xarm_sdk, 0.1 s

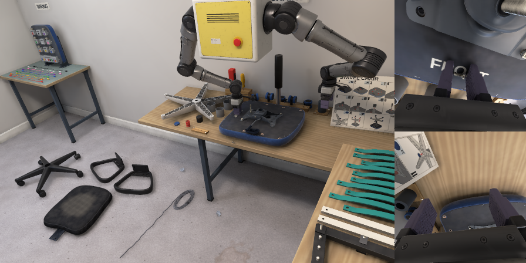R 337 -357 829, -1 0 -100, -100 -2 1, 90. L 266 159 713, -1 0 -100, -99 -16 1, 25. Base. Camera -1225 -672 1640, 67 53 -52, 55 -82 -14
right.set_servo_cartesian([337.4, -357.4, 828.5, 179.6, 0.0, -89.0])
right.set_gripper_position(818)
left.set_servo_cartesian([265.6, 158.9, 713.2, 179.6, 0.1, -80.5])
left.set_gripper_position(223)
base.move(0.0, 0.0, 0.0)

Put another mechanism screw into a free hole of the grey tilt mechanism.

right.set_servo_cartesian([337.2, -357.1, 828.4, 179.6, 0.0, -89.0])
left.set_servo_cartesian([265.5, 159.6, 713.4, 179.7, 0.1, -80.5])
left.set_gripper_position(312)
base.move(-0.1, 0.2, 0.0)
